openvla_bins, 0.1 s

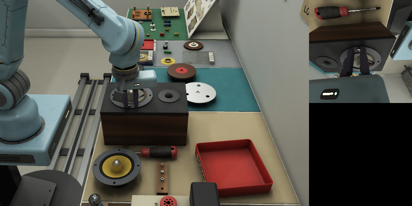R -72 -1 835, 1 80 60, -99 8 -9, 15. Base. Camera 641, -1 -80 -60

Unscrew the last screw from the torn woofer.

128 128 128 128 158 151 55 128 128 128
